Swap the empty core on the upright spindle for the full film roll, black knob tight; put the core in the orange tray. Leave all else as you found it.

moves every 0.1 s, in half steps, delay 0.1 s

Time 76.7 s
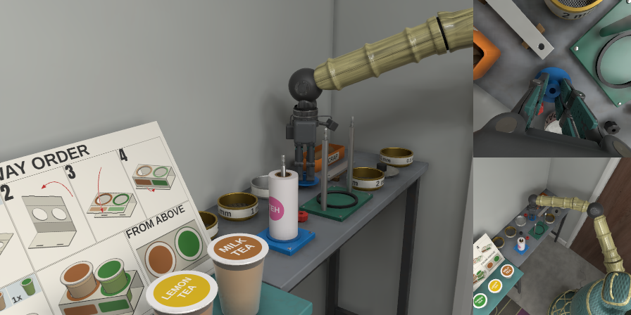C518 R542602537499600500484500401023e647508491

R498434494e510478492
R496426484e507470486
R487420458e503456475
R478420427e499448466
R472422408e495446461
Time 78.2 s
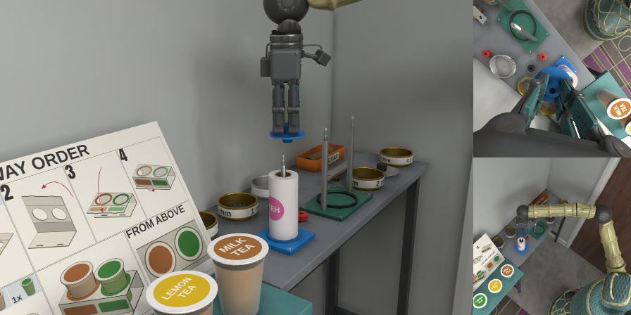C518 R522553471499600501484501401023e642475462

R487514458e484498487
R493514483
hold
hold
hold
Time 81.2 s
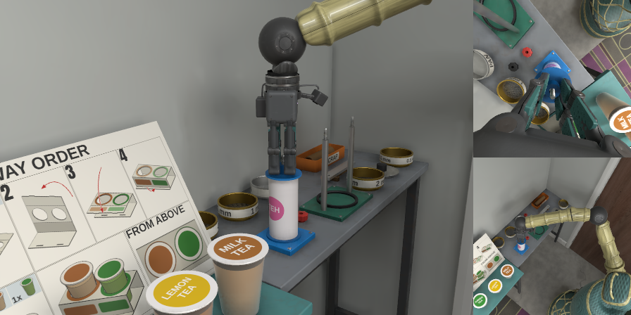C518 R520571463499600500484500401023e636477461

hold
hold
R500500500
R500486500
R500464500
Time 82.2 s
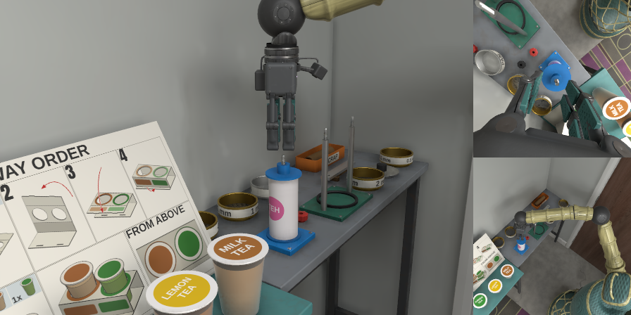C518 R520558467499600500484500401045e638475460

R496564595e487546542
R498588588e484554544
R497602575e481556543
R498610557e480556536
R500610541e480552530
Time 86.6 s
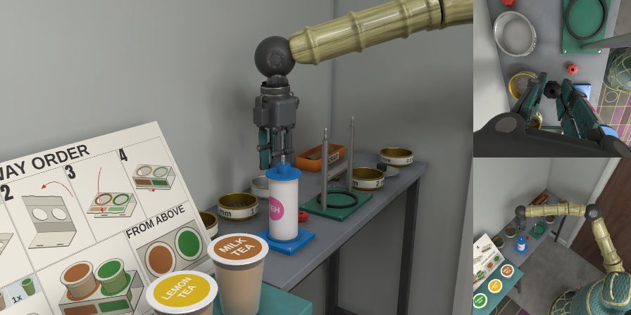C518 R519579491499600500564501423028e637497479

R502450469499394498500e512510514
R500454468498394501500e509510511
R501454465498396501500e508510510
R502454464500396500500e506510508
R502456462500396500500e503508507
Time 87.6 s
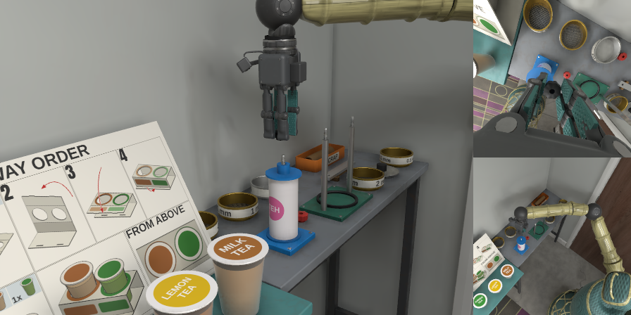C518 R520555470500600500544500590028e640501484

R501514461498432501500e495518509
R502528478500448500500e494524511
R501524491500468500500
R499512498
R500502500498498501500
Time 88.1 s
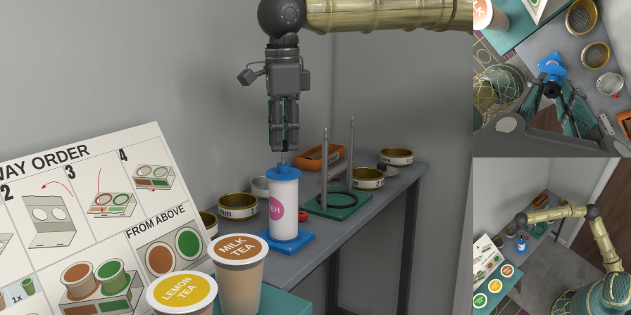C518 R521559463501600500496500600028e639506486

hold
R500500500500500500500
hold
R499498498
R499502498
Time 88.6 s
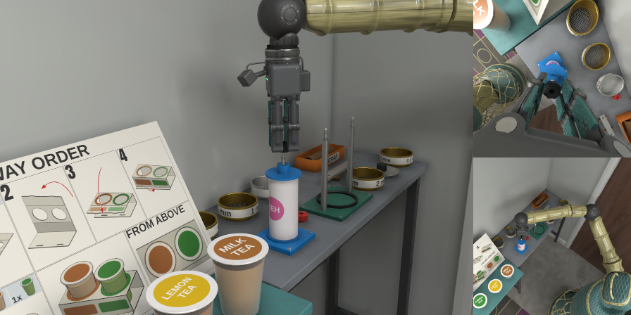C518 R521559463501600499496501600028e639506487

R498510501
R498514501
R498514501
R499510498
hold
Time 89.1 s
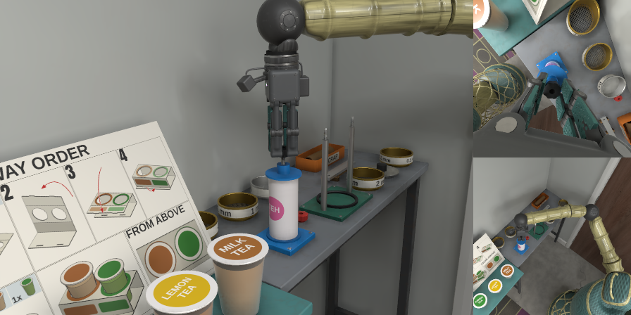C518 R520562463501600499496501600028e639507487

hold
R500500500
hold
R500504500
R500508500
R500512500
R501512497
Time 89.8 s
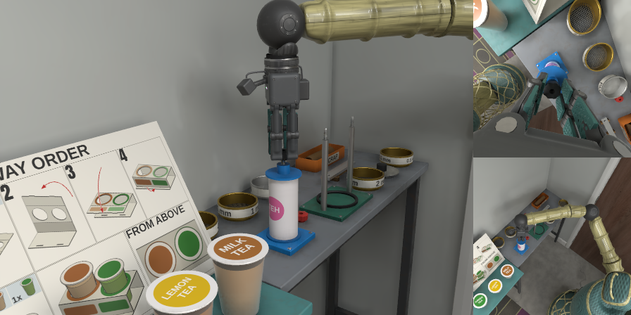C518 R520564463501600499496501600028e639508487

R501510497500518500500
R499506498500550500500e500490496
R499506498500578500500
R499506498499596498500e502472484
R499506498501604497500
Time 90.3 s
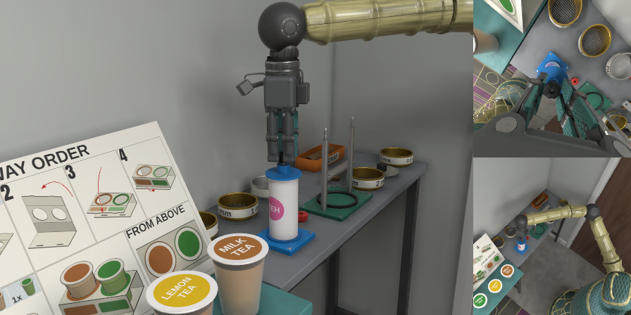C518 R521565463500600499538501592028e639505486

R499506498502604499500e502466480
R499506498502606499500
R499506498499608498500e500464474
R499506498499610498500
R499506498501612497500e497460467
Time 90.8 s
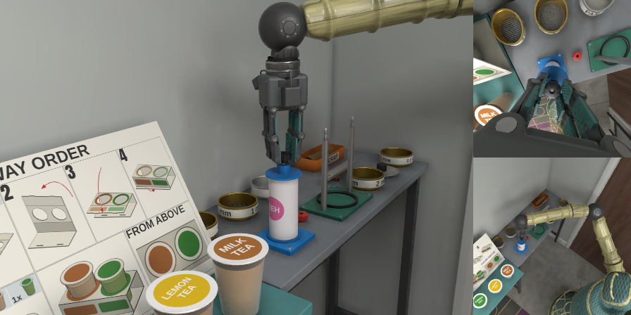C518 R521565463499600499598501518028e640496480

R499506498501612497500
R499506498501610497500e495458461
R499506498501610497500
R499506498501610497500e491458454
R499506498501610497500
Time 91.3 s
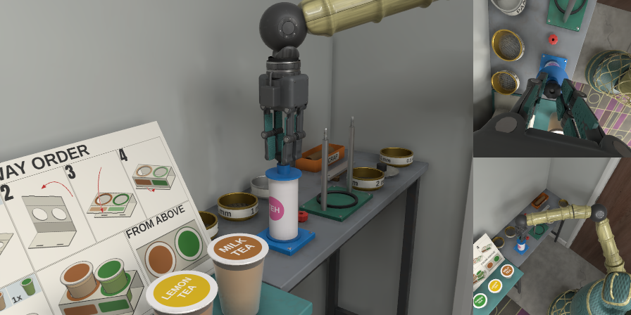C518 R521565463499600500565500424028e639484470

R499506498499610498500
R499506498502612499500e485460443
R499506498501612497500
R499506498499610498500
R499506498501610497500
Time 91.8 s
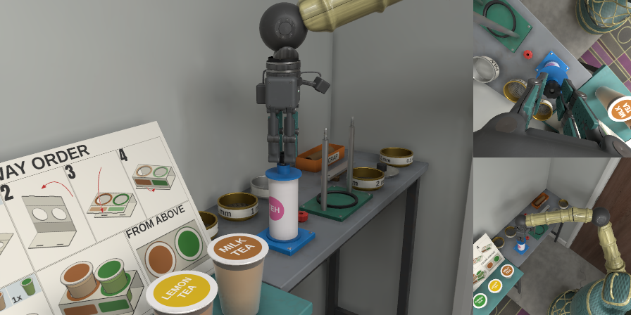C518 R521565463499600500467500406028e636473456

R499506498501610497500e476470432
R499506498501610497500
R499506498501612497500
R499506498501612497500e468482424
R499506498501610497500
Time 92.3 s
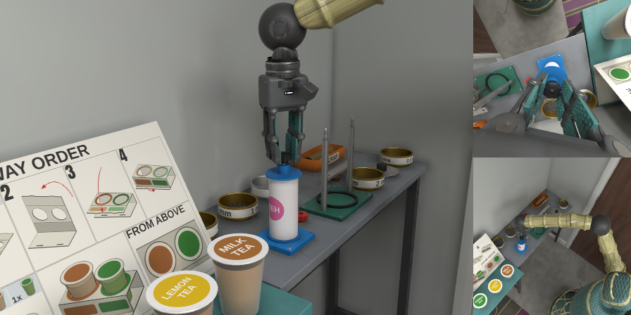C518 R521565463500600500402500481028e630464437

R500506500501610497500
R499506498501608497500e463494422
R499506498501600497500e475500450
R500506500501594497500e487502479
R500506500501592497500e494504496
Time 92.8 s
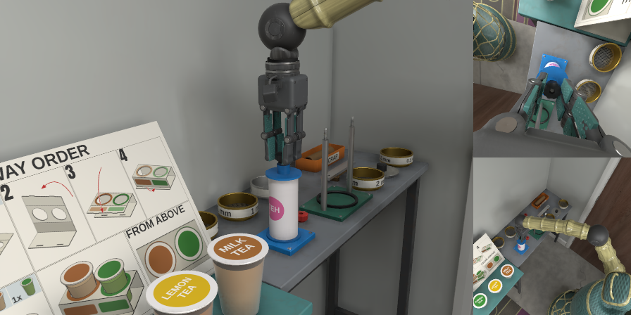C518 R521565463500600500430500572028e623462419

R500506500499592498500e494502496
R500506500499592498500e493502494
R499506498499594498500e495502498
R499506498499584498500e497502497
R499506498499550498500
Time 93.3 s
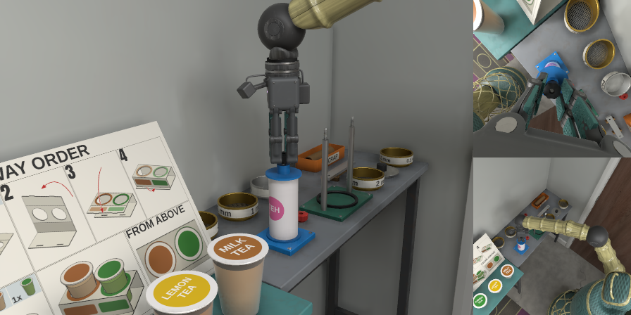C518 R521565463500600500510500600028e622462417

hold
hold
R500500500500500500500 B500500500
hold
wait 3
R500502500500496500511
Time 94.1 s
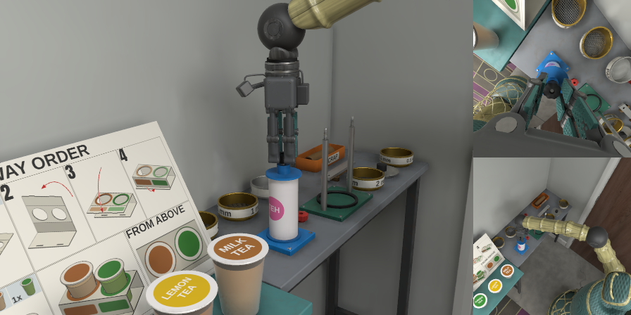C518 R521565463500600500524500597028e621462416

R499504498500488500500
R499504498500464500500
R500500500500438500500
R503498501500414500500e526504563
R502498499500398500500
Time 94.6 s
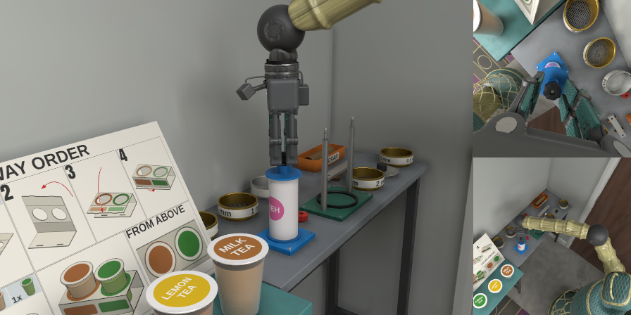C518 R520565463501600500497500600039e623462421

R500500500498392501500e530514576
R499500498498392501500
R500500500500392500500e526524574
R500500500500390500500
R500500500498390501500
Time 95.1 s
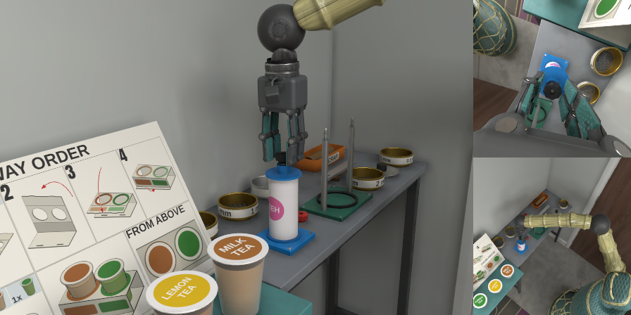C518 R521565463501600501414500551039e631466440

R497500499498390501500e520532570
R499500498500390500500
R500500500500392500500e517538562
R499500498498392501500
R500500500498390501500e513542557
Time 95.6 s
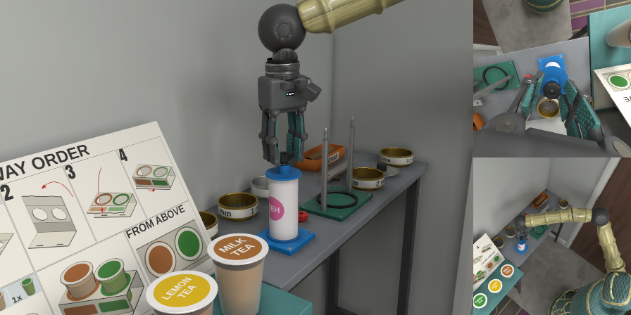C518 R521565463500600501413501451039e637475458

R500500500500390500500
R499500498500390500500e507544549
R499500498500392500500
R500502500498392501500e505544543
R500500500498390501500
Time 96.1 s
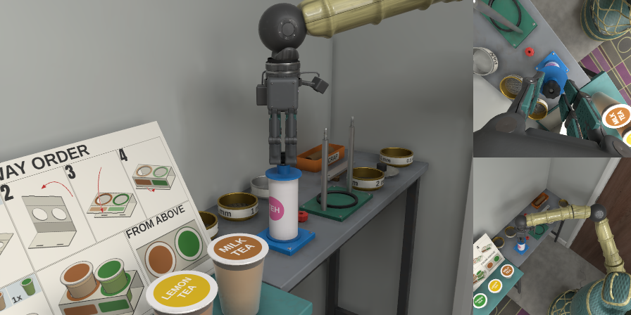C518 R521565463499600501498501400039e639486472

R500500500500390500500e503546538
R499500498500390500500
R499502498500392500500e498544531
R499500498500394500500
R500500500500394500500e499538524
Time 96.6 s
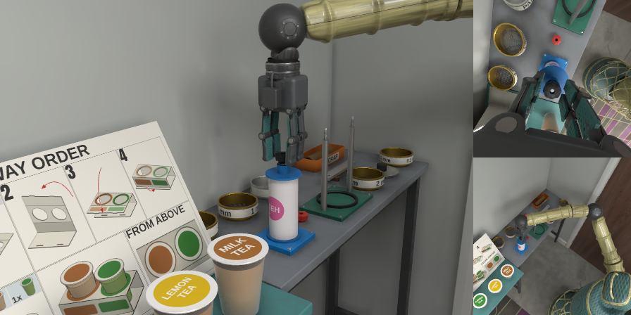C518 R521565463499600500585500448039e640498482

R500500500498396501500
R500502500498396501500e495538519
R499500498500396500500
R499500498500396500500e494534516
R500498500500396500500
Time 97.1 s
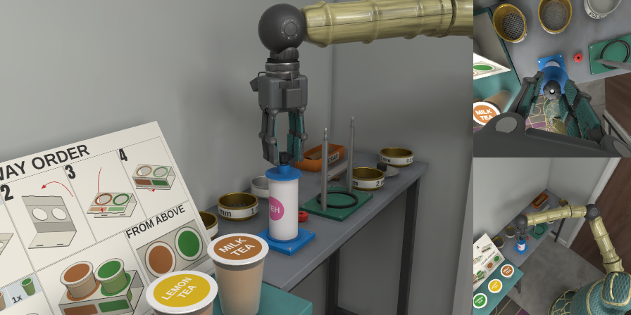C518 R521565463500600499590500543039e639508487

R500502500500396500500e495534515
R500500500500396500500
R499502498500396500500e494530511
R499500498500418500500
R500502500500460500500
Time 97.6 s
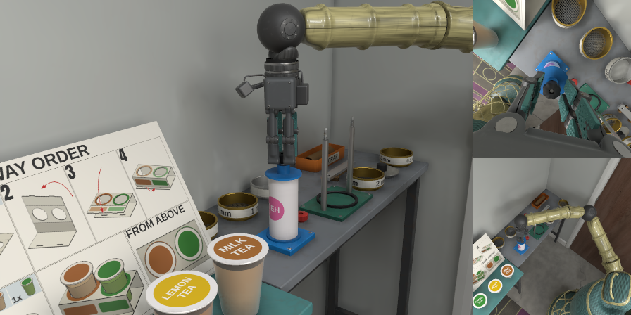C518 R521565463501600500513500599039e638516491

hold
hold
hold
R499500498500504500485
R499498498500512500500
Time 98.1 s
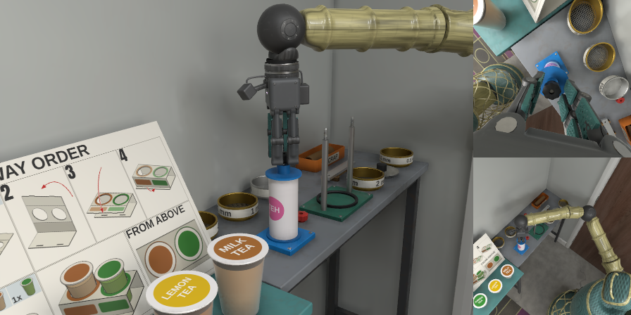C518 R521565463501600500496500600039e637517491

R500498500500536500500e501494497
R500498500500562500500
R500498500500584500500e503480492
R499500498500598500500
R499500498500602500500e504470488
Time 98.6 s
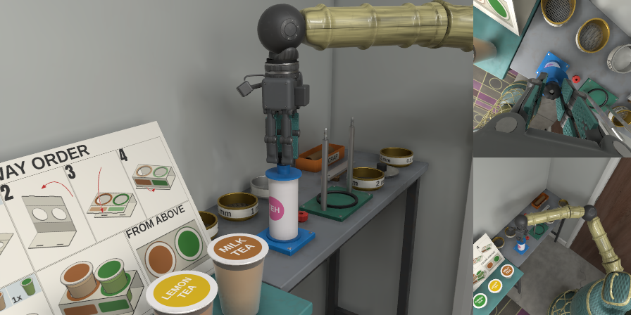C518 R521565463500600499547501588027e638514490

R499500498502604499500
R499500498500604500500e503470486
R499500498500604500500
R499500498499604498500e503468481
R499500498500606500500e503468481
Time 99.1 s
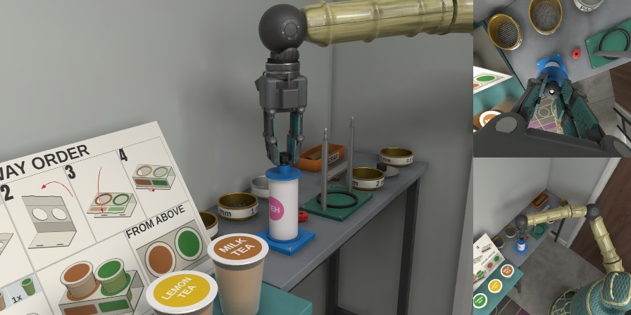C518 R521565463499600499600501509027e639505486

R499500498502606499500
R499500498501604497500e498462475
R499500498500606500500
R499500498500608500500e499460472
R499500498499608498500
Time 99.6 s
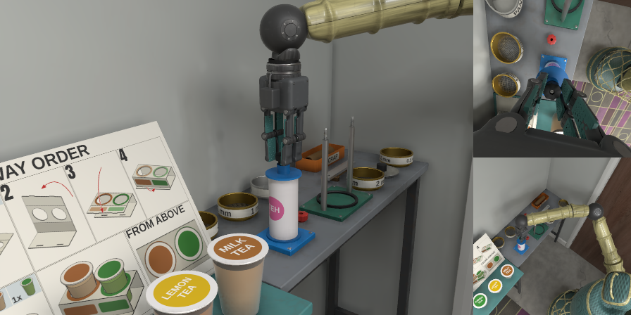C518 R521565463499600500561501421027e640495480

R499500498501610497500e495460463
R499500498502610499500
R499500498500610500500e493458457
R499500498502610499500
R499500498501610497500e488458451
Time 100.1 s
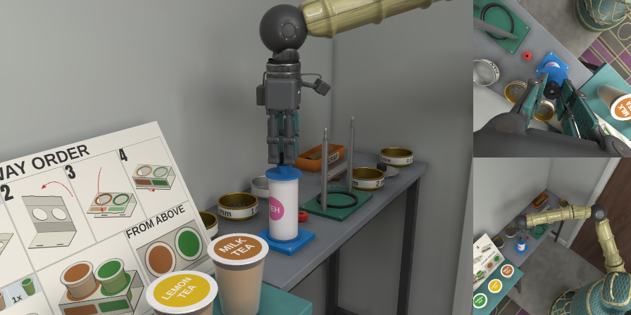C518 R521565463499600500462500407027e639484470

R499500498499608498500
R500500500502608499500e486462445
R500500500502610499500
R500500500502610499500e481464439
R500500500501610497500
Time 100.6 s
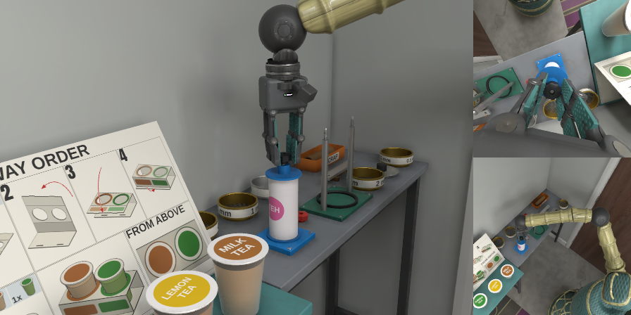C518 R521566463500600500401500486027e636473455

R500500500501610497500e477470434
R500500500501610497500
R500500500501610497500e474476426
R502500499501608497500
R502500499501608497500e470484424
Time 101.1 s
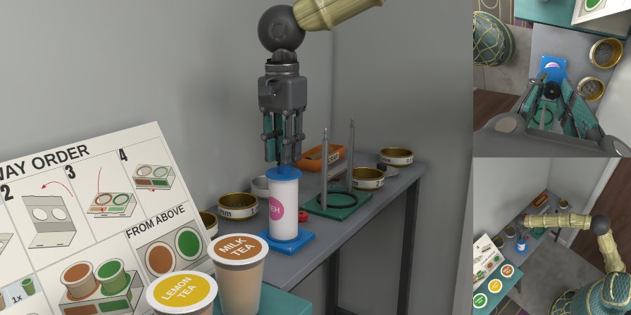C518 R520566463500600499438501578027e630465438

R502500499501610497500e468488424
R502500499501610497500e467492425
R502500499501584497500
R501500497501540497500
R502500499501510497500
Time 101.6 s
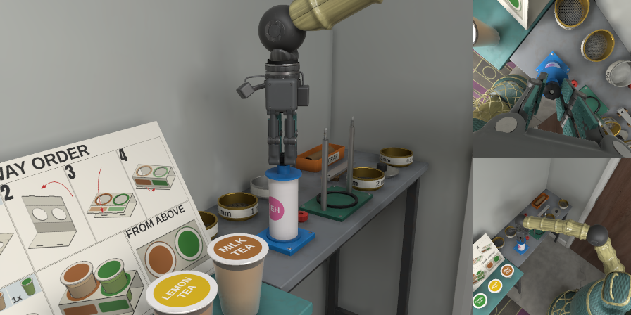C518 R520566463500600499522501597027e622462419

hold
hold
R502500499501494497511
R502500499501486497500
R502498499500464500500
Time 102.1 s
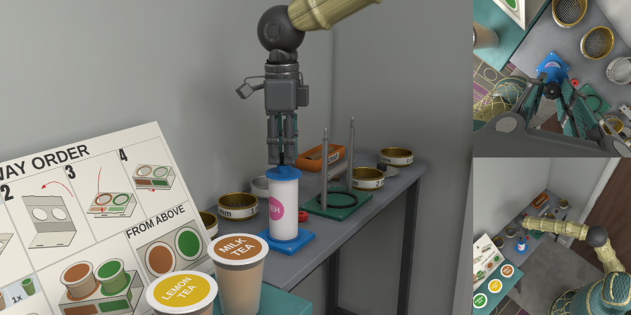C518 R521566463501600500522500598035e621462417

R499498498500438500500e522502547
R500500500500414500500
R500502500498398501500
R499500498498390501500e530516576
R500500500500390500500
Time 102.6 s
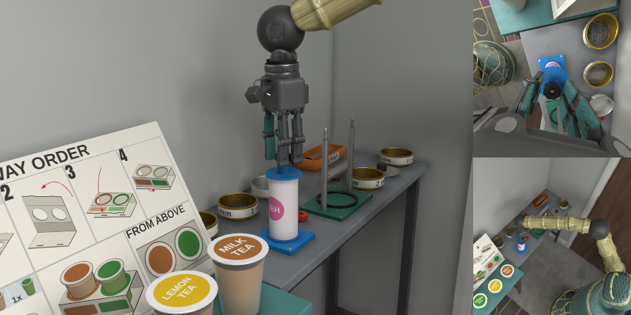C518 R521566463501600500451500587038e627463430

R501500502500392500500e526522574
R499500498498390501500
R500500500498390501500e523530571
R500500500498392501500
R499500498500392500500e518536564
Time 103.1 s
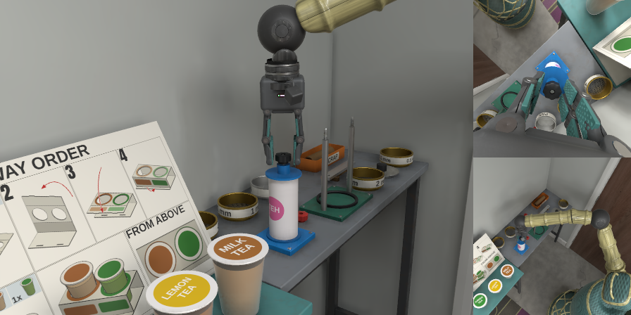C518 R521566463500600501400500501038e634470449

R499500498500390500500
R500500500498390501500e515540557
R498500501498392501500e512544556
R500500500500392500500
R499500498500390500500e509544548
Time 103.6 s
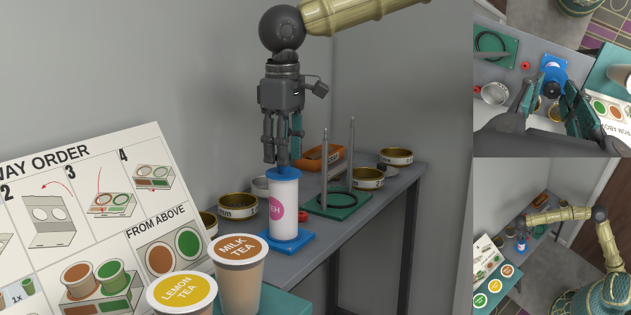C518 R521566463500600501448500414038e638480466

R499500498498390501500
R500502500498390501500e505544543
R500500500500390500500
R499500498500392500500e501544534
R499500498500392500500
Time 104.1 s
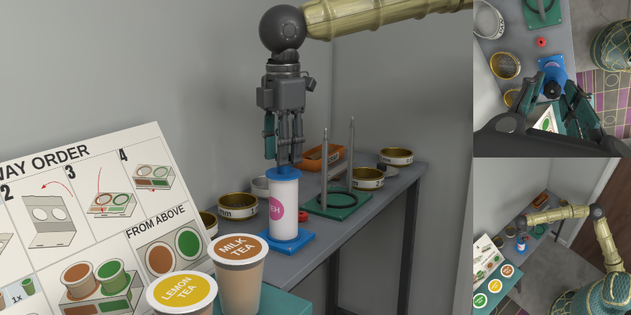C518 R521565463499600500548500412038e640492477

R500502500500390500500e500544530
R500500500500392500500
R500500500498396501500e499540524
R499500498498396501500
R500502500500396500500e495538519
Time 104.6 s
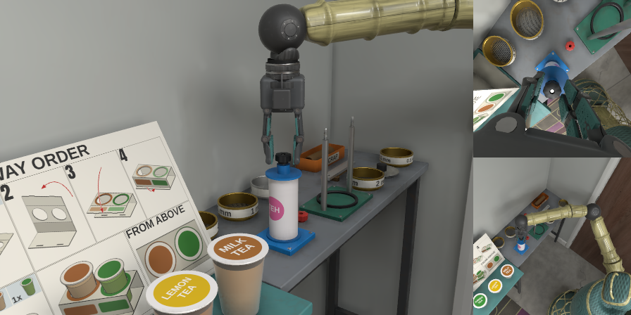C518 R521566463500600499600500495038e640503485

R500500500500396500500
R499500498500396500500e495534515
R499500498500396500500
R500500500500394500500e495532513
R500500500500396500500
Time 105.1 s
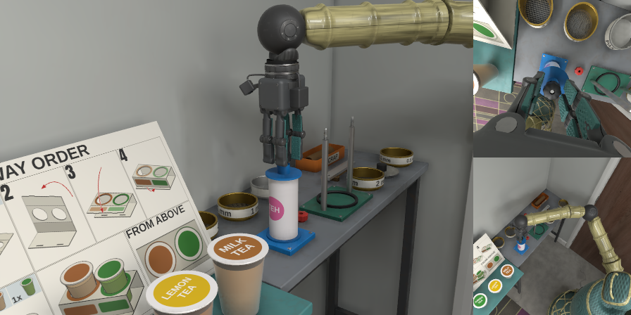C518 R521566463501600499559500581038e638512489

R500500500500396500500e494530511
R499500498500420500500
R499500498500462500500
hold
hold
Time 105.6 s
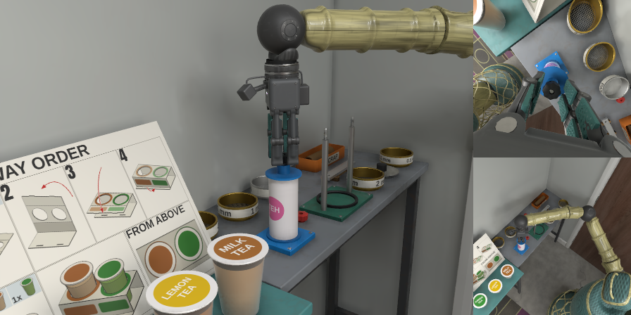C518 R521566463501600500496500600038e637518492

hold
R500502500500504500485
R500500500500512500500
R500500500500536500500e501494497
R500500500500560500500
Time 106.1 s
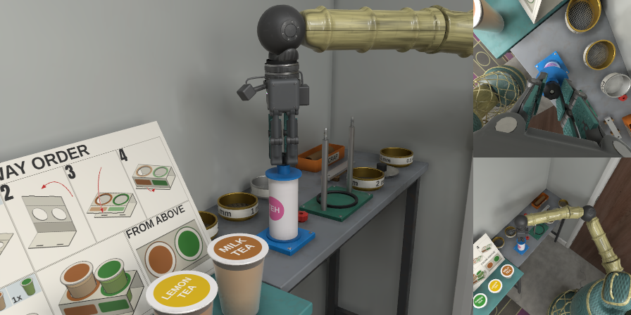C518 R521566463501600500504500600028e637518491

R500500500500582500500e503478492
R500500500500598500500e505474491
R499500498500604500500e504472490
R499500498502604499500
R499500498502604499500e505468485
